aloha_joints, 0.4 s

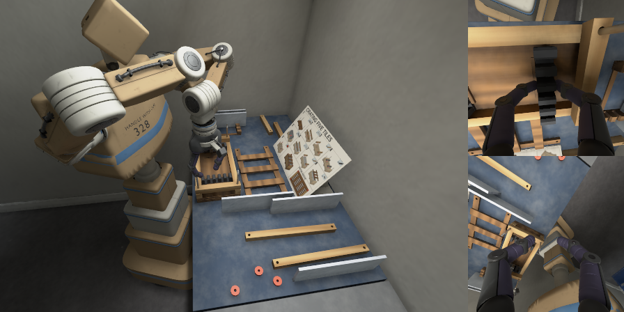R joints 134 20 -111 94 -84 40 -68, 388 -201 351, 0 0 -100, -69 -72 0, 36, tips 0 -27 146, 0 26 147. L joints 103 16 -124 126 -63 -4 125, 269 200 89, -3 9 -100, -34 93 10, 23, tips 0 20 145, 0 -20 145. Torso joints 540. Base. Camera 541 -629 821, -13 73 -68, 98 19 2
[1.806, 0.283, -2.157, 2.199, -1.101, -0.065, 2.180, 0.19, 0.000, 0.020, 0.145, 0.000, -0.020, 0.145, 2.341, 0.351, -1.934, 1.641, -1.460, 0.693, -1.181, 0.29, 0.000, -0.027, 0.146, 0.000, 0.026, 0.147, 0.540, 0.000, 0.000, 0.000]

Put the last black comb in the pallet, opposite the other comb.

[1.800, 0.277, -2.157, 2.197, -1.100, -0.072, 2.184, 0.07, 0.000, -0.005, 0.133, 0.000, 0.018, 0.124, 2.341, 0.350, -1.934, 1.640, -1.460, 0.693, -1.182, 0.29, 0.000, -0.027, 0.146, 0.000, 0.026, 0.147, 0.540, 0.000, 0.000, 0.000]
